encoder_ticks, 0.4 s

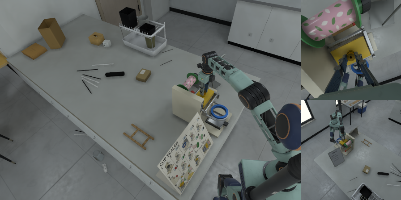R joints -49 45 -28 64 20 76 155, 536 344 275, 0 0 -100, 74 -67 0, 28. Torso joints 372. Base. Camera -302 489 1243, 60 17 -78, 13 -98 -11
1492,2557,1733,2777,2272,2911,3815,28,372,0,0,2048

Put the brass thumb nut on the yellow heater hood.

1492,2557,1733,2773,2272,2915,3816,39,372,0,0,2048
